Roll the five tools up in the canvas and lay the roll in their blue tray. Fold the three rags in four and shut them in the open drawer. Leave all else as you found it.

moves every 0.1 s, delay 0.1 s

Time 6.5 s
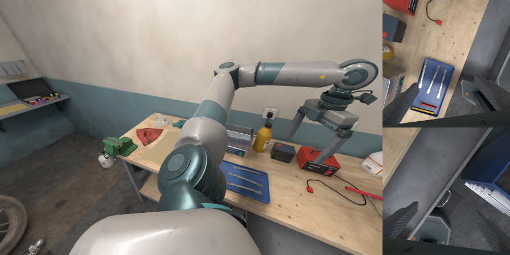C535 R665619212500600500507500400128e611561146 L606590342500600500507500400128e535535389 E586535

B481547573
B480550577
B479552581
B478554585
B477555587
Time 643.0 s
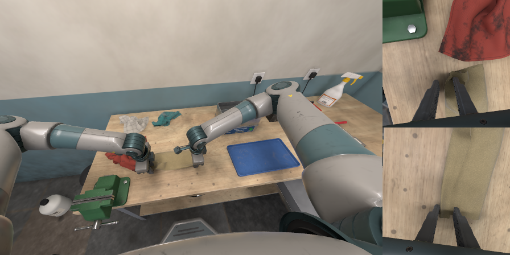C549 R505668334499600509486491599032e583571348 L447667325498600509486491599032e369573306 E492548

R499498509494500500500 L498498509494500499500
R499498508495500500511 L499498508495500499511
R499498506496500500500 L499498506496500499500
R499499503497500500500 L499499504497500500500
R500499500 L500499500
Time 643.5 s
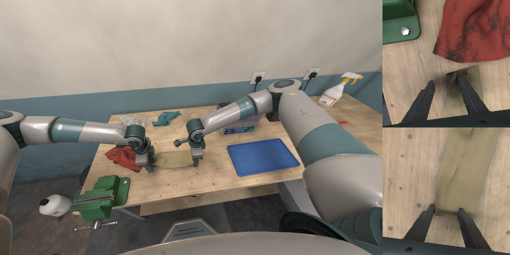C549 R505667337500600501486499599054e583569348 L446667329500600501486499599054e370570308 E492548

R501500496e498497501 L501499496
R502500491e498497501 L502499491
R502500488e498501500 L502500488
R502500486e499504499 L502500486
R503501485500500500496 L502501485500500500497
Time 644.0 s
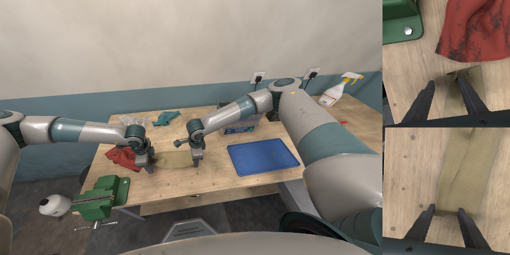C549 R505667335500600500486500599054e583568348 L447667327500600500486500599054e370570308 E492548

R503501485 L502502485
R503502486500500500492 L502503486
R502503486 L503503486
R502504486 L503504486500500500495
R502505486 L503504486
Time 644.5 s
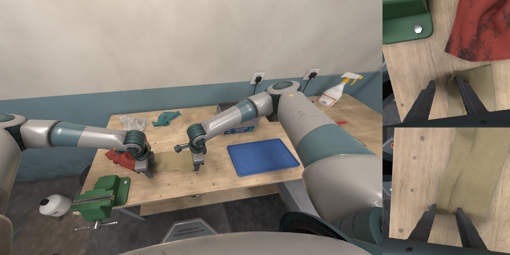C549 R506669330500600500486500599046e583571348 L447668321500600500486500599046e369572307 E492548

R503504487500500500495 L503504486500500500496
R503503486 L502503486
R503502485500500500494 L502502486500500500495
R502502484499500500496 L502501484
R502501483499500499496 L503501483499500500494
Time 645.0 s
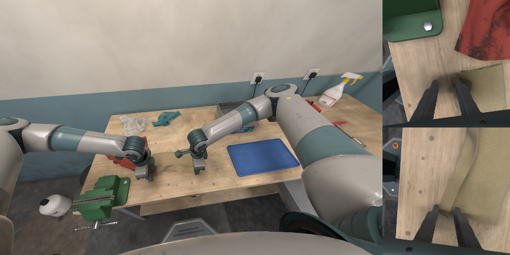C549 R507670324500600500486500599035e583573347 L448670316500600500486500599037e369574306 E492548

R502500483 L503501483
R503500483498500499495 L503500483498500499495
R503500484 L503500483498500499500e501501500
R503500484497500500494 L503500484497500499494
R503500487497500500500 L503500486497500500500
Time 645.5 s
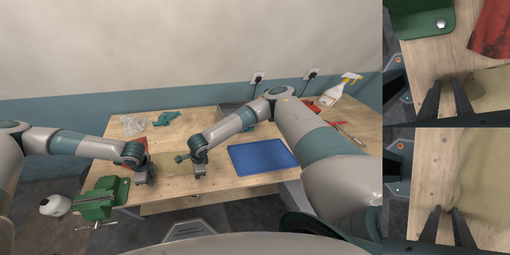C549 R508671318501600497486503599020e582576347 L449671309501600498486502599020e369576305 E492548

R502499489497500500500 L502499489497500500500
R502494492496500500500 L501493492496500500500
R501487493495500499500e501487503 L501487494495500499500
R501477495493500499500e502480503 L501477496493500499500
R501470496492500499500 L501470496492500499500
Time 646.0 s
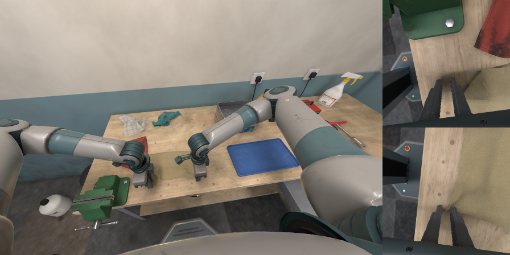C549 R508668314501600492486508599020e583575347 L450668306501600492486508599020e369575306 E492548

R500469497492500499500 L501469497492500499500
R501472498493500499500 L501472498493500499500
R500482498 L501482498
R501490498
hold
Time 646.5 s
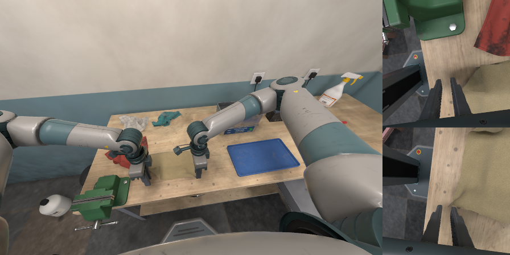C549 R508658313502598483486518597020e584567348 L450658305503598483486517598020e367568306 E492548

hold
hold
R496497505501500500516 L495491502501500497506
R491493512503500500532 L489482505502499495513
R485490519504500501500 L482473509503499491500
R482488522505500501516 L478469511503499489506
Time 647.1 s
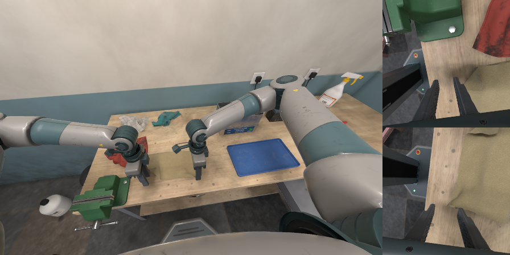C549 R506657315502599484486516598052e583566348 L448654306506598484486517598033e364566303 E492548

R480488524505500501500 L475468513504499488500e461480453
R479490525506500501510 L476470515504499488503
R477494524505500501500 L477475518505499488500
R474499524505500501510 L478480521505499488500
R470502525504500501500 L478484525506498488500
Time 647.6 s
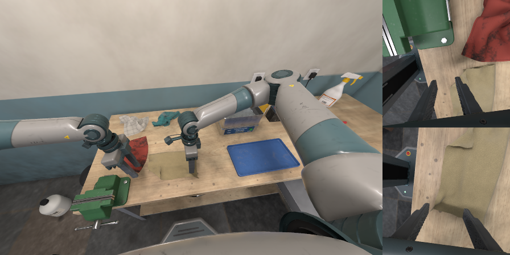C549 R499653325501600490486510598078e578562350 L439643312521597489488514598042e349559285 E492548

R466505525504500501509 L477486529506498488504
R464507524504500501500 L477488532507498488500
R463508524504501501509e463503502 L478489534508498488500
R464508522504501501500e464504501 L480490533508498489500
R467507520504501501509 L481491531508498490504
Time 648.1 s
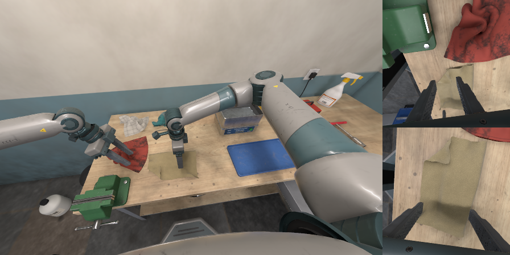C549 R485655335501600495486505599106e565563351 L429638324539592498487508599046e342559270 E492548

R472506516 L484493526507499492500
R478505513503500501500 L488494520505499493500
R487503508 L493496512
L498497506502499498500
hold
